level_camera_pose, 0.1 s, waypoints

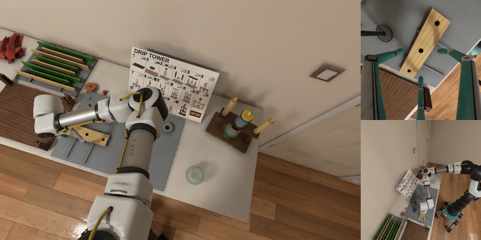R -386 946 291, 0 100 0, -28 0 -96, 106, tips 0 -59 200, 51 30 200, -52 30 199. Base. Camera 1001, 10 92 37, 99 -10 0
R404737323500600500472500404106t500500500i500500500m500500500 B500500500

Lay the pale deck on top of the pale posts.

R404743323500600500472500404108t500499500i501501500m499500500 B501500500
